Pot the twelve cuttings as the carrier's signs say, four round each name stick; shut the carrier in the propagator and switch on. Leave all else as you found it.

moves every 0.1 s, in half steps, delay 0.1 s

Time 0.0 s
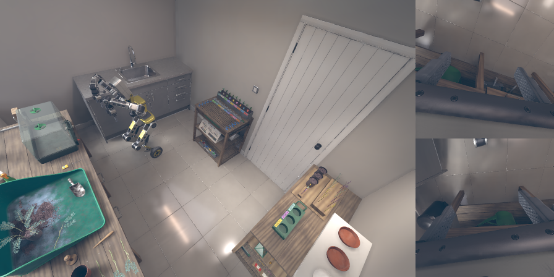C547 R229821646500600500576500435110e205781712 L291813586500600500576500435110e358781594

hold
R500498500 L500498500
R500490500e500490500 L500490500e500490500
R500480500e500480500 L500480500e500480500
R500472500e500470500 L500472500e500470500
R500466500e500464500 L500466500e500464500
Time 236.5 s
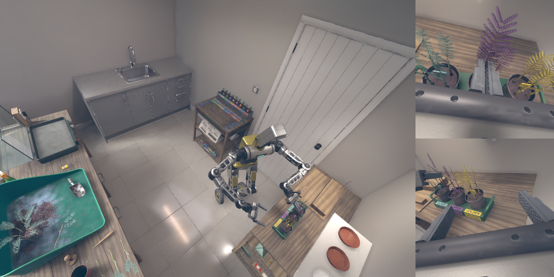C547 R645823364591526468467500406110e545793431 L724833385555544429421500439003e750802469

L500550500
L500550500
L500546500e496518500
L500534500e495510498
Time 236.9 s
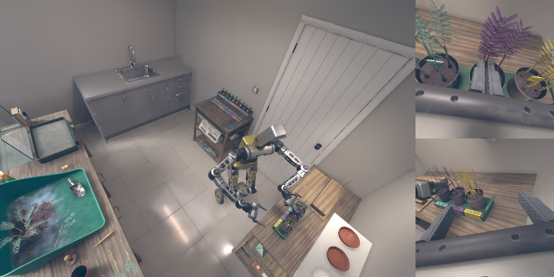C547 R645823364591526468467500406110e545793431 L724844385555544429421500439003e749808469

L498524501
hold
L500504500
hold
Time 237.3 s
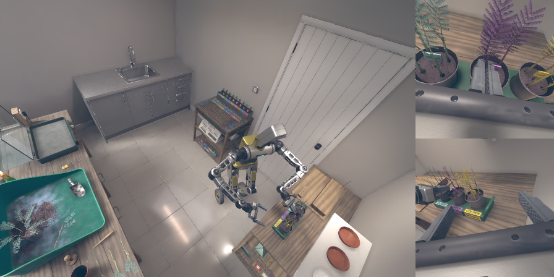C547 R645823364591526468467500406110e545792431 L724848385555544429421500439003e749809468

hold
hold
L500500500500500500510
hold
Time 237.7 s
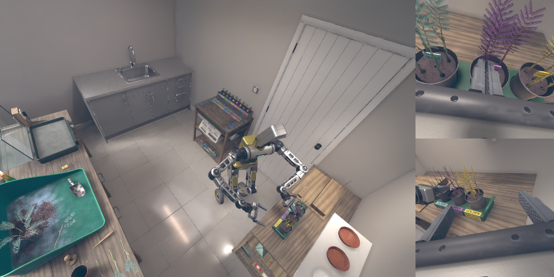C547 R645823364591526468467500406110e545792431 L724848385555544429421500439006e749809468

hold
hold
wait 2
L500498500
L495494509
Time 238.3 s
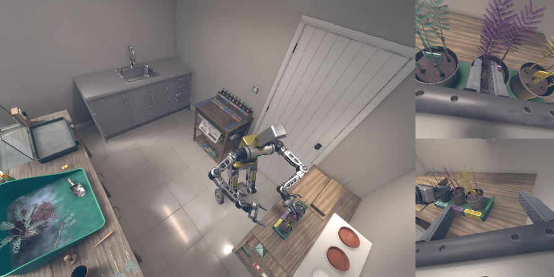C547 R645823364591526468467500406110e545792431 L724848385555544429421500439013e749809468

L487488520
L479480539
L481474555
L508476564500498500500
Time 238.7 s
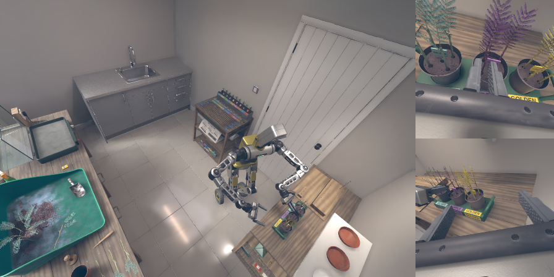C547 R645823364591526468467500406110e545792431 L720845391555543428421500439013e750809469

L542486567499496498500
L568494570499494498500
L582496571500494500500
L589498568500492500500
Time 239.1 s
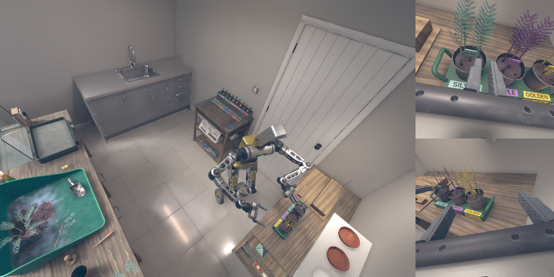C547 R645823364591526468467500406110e545792431 L730842406557543430422500437013e758807478

L591498563499492498500
L595500555499492498500e544480595
L599500549500490500500
L602498546500488500500
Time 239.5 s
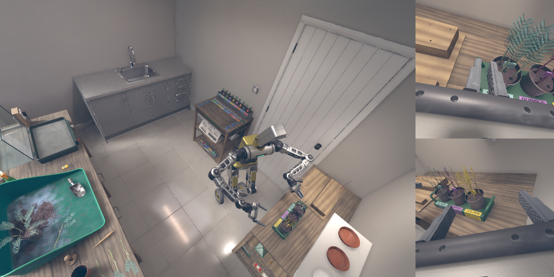C547 R645823364591526468467500406110e545793431 L750842419561542433426500433013e770804498

L602500546500488500500
L603500543500488500500
L603500543500488500500
L603500543500490500500
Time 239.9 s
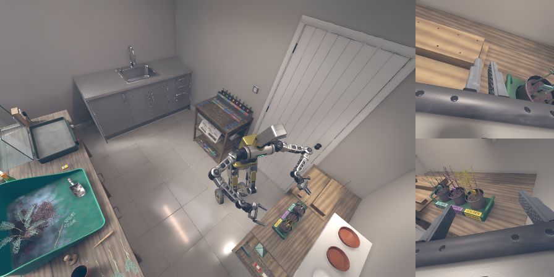C547 R645823364591526468467500406110e545793431 L772842428567542438432500426013e774802518

L603500543500490500500
L603500543500488500500
L603500543500488500500
L603500543500488500500
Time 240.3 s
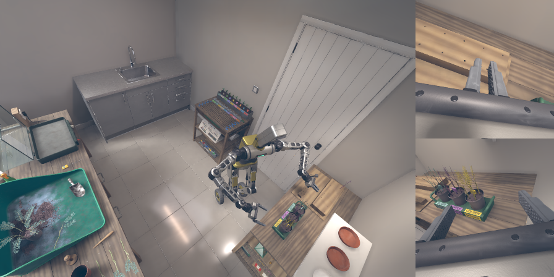C547 R645823364591526468467500406110e545793431 L795842437571542444438500421013e774800534

L601498544500490500500
L601500544500490500500
L601500544500488500500
L601500544500488500500
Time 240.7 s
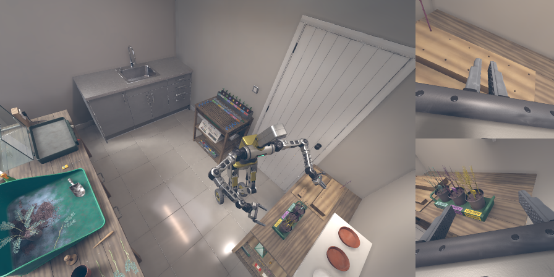C547 R645823364591526468467500406110e545793431 L817842447576542450445500417013e772799543

L601500544500488500500
L603498543502490499500
L602498541500490500500
L600500542499488498500
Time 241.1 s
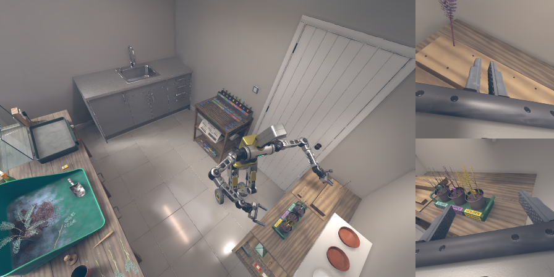C547 R645823364591526468467500406110e545792431 L839841456579543456452500412013e772799545

L600502540499488498500
L595506529500490500500
Re501500502 L588512517e511504451
L577520500500496500500e514506437
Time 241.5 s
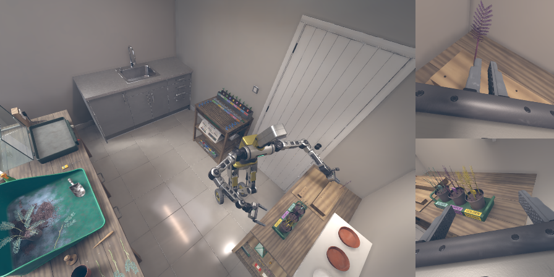C547 R645823364591526468467500406110e545792431 L860843463583542463459500409013e773800541

L567522489
L551522482
L537520485
L527516487
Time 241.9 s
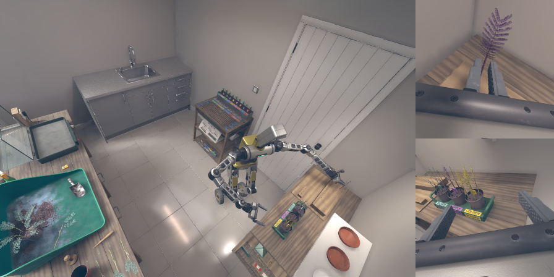C547 R645823364591526468467500406110e545793431 L873847461583542463460500408013e774802526

L519510488
L510506494
hold
L500500500
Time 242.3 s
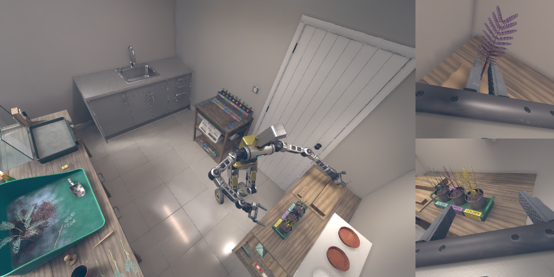C547 R645823364591526468467500406110e545793431 L877849460583542464460500408013e774804518

hold
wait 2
L500500500500500500493
hold
hold
